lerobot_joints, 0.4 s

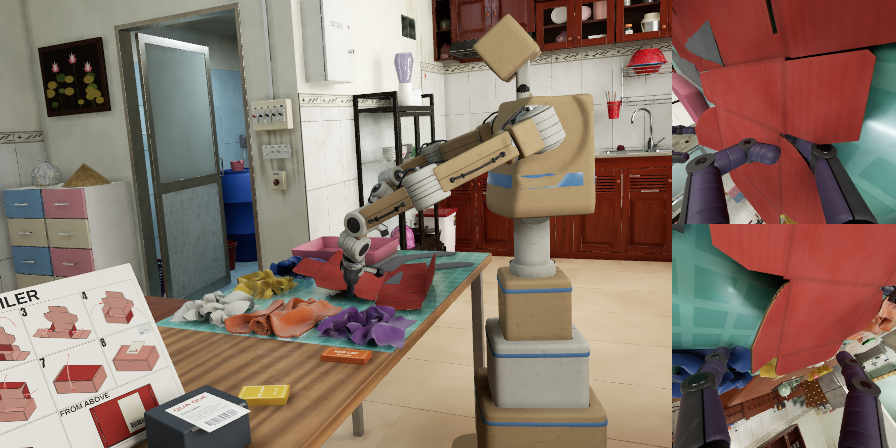R joints 71 35 -91 82 -29 -14 28, 565 -146 889, 53 45 -72, -22 89 40, 126, tips 0 -72 146, 0 71 148. L joints 68 15 -97 45 -34 24 29, 521 69 818, 15 -67 -73, 17 74 -65, 0, tips 0 0 146, 0 -12 108. Torso joints 537. Base. Camera 283 1731 1287, 16 -97 -16, -99 -15 -7
{"right_j1.pos": 71.2, "right_j2.pos": 34.6, "right_j3.pos": -91.4, "right_j4.pos": 81.8, "right_j5.pos": -29.2, "right_j6.pos": -13.9, "right_j7.pos": 28.2, "right_grip.pos": 100, "right_thumb_x.pos": 0.0, "right_thumb_y.pos": -72.1, "right_thumb_z.pos": 146.5, "right_index_x.pos": 0.0, "right_index_y.pos": 70.9, "right_index_z.pos": 147.7, "left_j1.pos": 68.2, "left_j2.pos": 14.6, "left_j3.pos": -97.1, "left_j4.pos": 45.1, "left_j5.pos": -34.4, "left_j6.pos": 24.3, "left_j7.pos": 28.8, "left_grip.pos": 0, "left_thumb_x.pos": 0.0, "left_thumb_y.pos": 0.2, "left_thumb_z.pos": 146.1, "left_index_x.pos": 0.0, "left_index_y.pos": -11.7, "left_index_z.pos": 108.4, "t1.pos": 537.2, "forward.pos": 0.0, "left.pos": 0.0, "turn_left.pos": 0.0}

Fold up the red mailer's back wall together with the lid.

{"right_j1.pos": 73.0, "right_j2.pos": 40.0, "right_j3.pos": -90.3, "right_j4.pos": 90.5, "right_j5.pos": -32.5, "right_j6.pos": -15.5, "right_j7.pos": 30.2, "right_grip.pos": 100, "right_thumb_x.pos": 0.0, "right_thumb_y.pos": -74.7, "right_thumb_z.pos": 146.2, "right_index_x.pos": 0.0, "right_index_y.pos": 74.5, "right_index_z.pos": 146.5, "left_j1.pos": 68.2, "left_j2.pos": 14.7, "left_j3.pos": -97.0, "left_j4.pos": 45.2, "left_j5.pos": -34.4, "left_j6.pos": 24.2, "left_j7.pos": 28.8, "left_grip.pos": 0, "left_thumb_x.pos": 0.0, "left_thumb_y.pos": 0.0, "left_thumb_z.pos": 146.0, "left_index_x.pos": 0.0, "left_index_y.pos": -11.7, "left_index_z.pos": 108.4, "t1.pos": 537.3, "forward.pos": 0.1, "left.pos": -0.1, "turn_left.pos": 0.0}
